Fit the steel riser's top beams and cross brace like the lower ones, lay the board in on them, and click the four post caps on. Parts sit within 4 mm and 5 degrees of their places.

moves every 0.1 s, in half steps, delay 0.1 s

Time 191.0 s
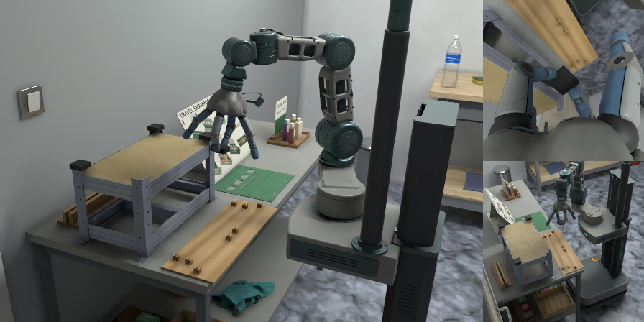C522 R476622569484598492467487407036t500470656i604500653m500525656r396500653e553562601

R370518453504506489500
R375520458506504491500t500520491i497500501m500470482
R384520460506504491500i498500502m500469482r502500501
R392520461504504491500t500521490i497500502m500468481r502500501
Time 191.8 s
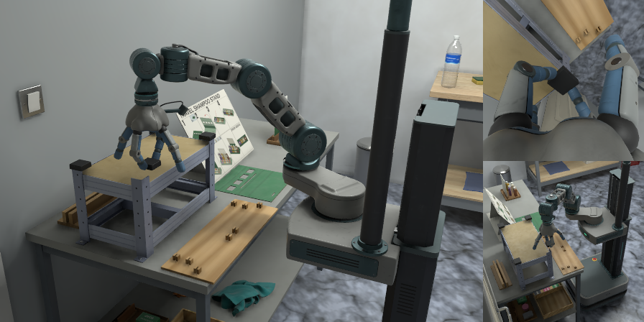C522 R432630554500600500460500409036t500470656i598500656m500525656r400500655e498579580

R481524498
R494512501
R498506498500500500500
Re498470500
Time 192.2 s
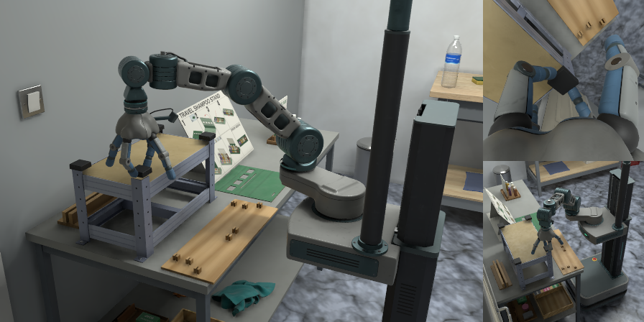C522 R429633554500600500459500409036t500470656i598500656m500525656r401500655e496581579

R500500500
Re501468504
hold
hold
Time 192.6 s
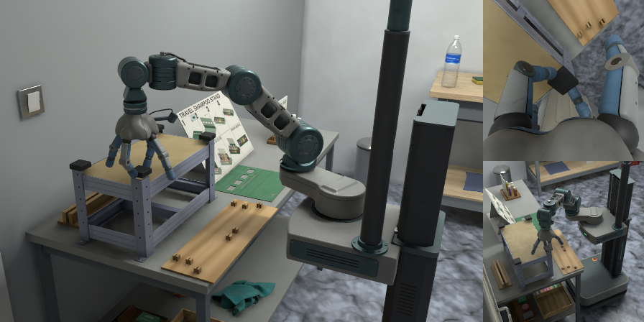C522 R429633554500600500459500409036t500470656i598500656m500525656r401500655e496581579

hold
R496508499499500496500e493504487
R493518497498500492500e485506475
R495524495e488512482
R500524498e499512496
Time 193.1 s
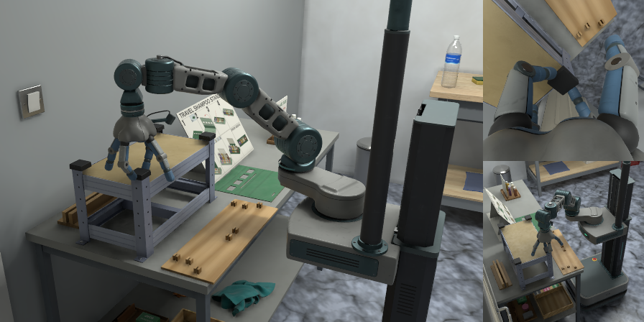C522 R429637553504600499459501409036t500470656i598500656m500525656r401500655e493583576

R502524502
R500524500
R500528500
R498534500
